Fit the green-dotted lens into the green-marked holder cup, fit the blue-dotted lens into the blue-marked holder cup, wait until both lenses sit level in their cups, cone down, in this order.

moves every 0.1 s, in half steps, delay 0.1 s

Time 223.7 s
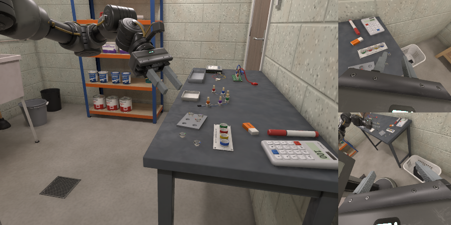C522 R401498250558556559566509425110e300481215 L503543386560557444430503429040e420520468

L524554512499462506500
L523550508499468506500
L519544505499476504500
L514536502500484502500
L510532500e501518492
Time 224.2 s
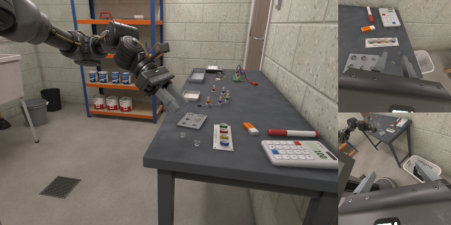C522 R401498250558556559566509425110e300481215 L508556388570559460450500413040e422528464

L507522497e502504498
L504514499e502494502
L502506498e501488504
Le501484506
L500500500e503482507
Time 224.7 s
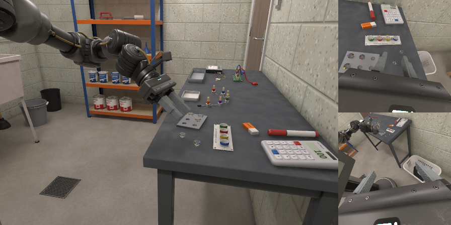C522 R401498250558556559566509425110e300481215 L509559387570560460451500413040e422527464

Le503480507
L500500500e503480507
Le503480507
hold
hold
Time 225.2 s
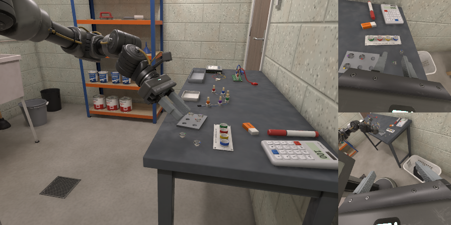C522 R401498250558556559566509425110e300481215 L510559388570560460451500413040e423522466

L500502498500500500488
L499516492e504498499
L500532486e506498499
L500540488e507500497
L500540490e504504499
